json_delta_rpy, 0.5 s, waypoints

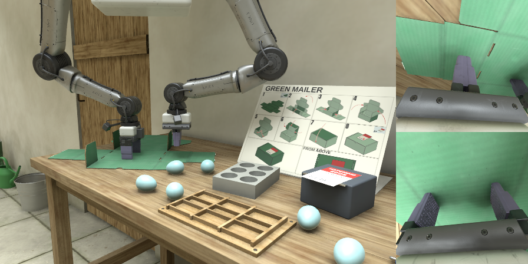R -49 -70 15, 0 0 -100, -99 17 0, 90. L 6 100 64, 0 0 -100, -17 -99 0, 0. Base. Camera 1044 96 291, -98 7 -18, 8 100 0

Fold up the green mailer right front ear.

{"right": {"position": {"x": 0.0, "y": 0.0, "z": -6.9}, "rotation": {"roll": 0.0, "pitch": -0.1, "yaw": -0.1}}, "left": {"position": {"x": 80.6, "y": 17.1, "z": -42.4}, "rotation": {"roll": 0.0, "pitch": 0.0, "yaw": 0.5}}}
